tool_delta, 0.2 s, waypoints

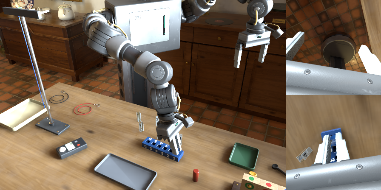R 97 621 662, 21 97 -14, -56 0 -83, 12. L 403 408 915, 0 100 0, -92 0 -38, 110. Camera 660, -2 51 86, 100 4 0

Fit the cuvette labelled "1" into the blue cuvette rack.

R500500501500500500517 L500500500
